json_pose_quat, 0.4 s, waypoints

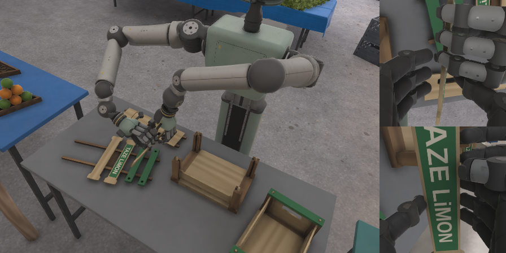R 450 -212 980, 1 92 -39, 1 39 92, 35, tips 0 -27 144, 23 26 147, 0 26 146, -23 26 147. L 406 -192 1012, 0 -27 -96, -1 -96 27, 25, tips 0 22 144, 23 -20 146, 0 -21 146, -23 -20 146. Base. Camera 1062 263 1827, -65 -32 -69, -49 87 6
{"right": {"position": [0.450, -0.212, 0.980], "rotation": [0.003, 0.005, 0.835, 0.551], "gripper": 0.035, "thumb": [0.000, -0.027, 0.144], "index": [0.023, 0.026, 0.147], "middle": [0.000, 0.026, 0.146], "ring": [-0.023, 0.026, 0.147]}, "left": {"position": [0.406, -0.192, 1.012], "rotation": [0.137, 0.991, -0.005, -0.001], "gripper": 0.025, "thumb": [0.000, 0.022, 0.144], "index": [0.023, -0.020, 0.146], "middle": [0.000, -0.021, 0.146], "ring": [-0.023, -0.020, 0.146]}, "base": [0.000, 0.000, 0.000]}

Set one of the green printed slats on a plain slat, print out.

{"right": {"position": [0.451, -0.212, 0.981], "gripper": 0.020, "thumb": [0.000, 0.000, 0.133], "index": [0.023, 0.011, 0.142], "middle": [0.000, 0.011, 0.142], "ring": [-0.023, 0.011, 0.142]}, "left": {"position": [0.405, -0.199, 0.992], "rotation": [0.138, 0.990, 0.000, 0.002], "gripper": 0.015, "thumb": [0.000, 0.017, 0.144], "index": [0.023, -0.014, 0.146], "middle": [0.000, -0.015, 0.146], "ring": [-0.023, -0.014, 0.146]}, "base": [0.000, 0.001, 0.000]}
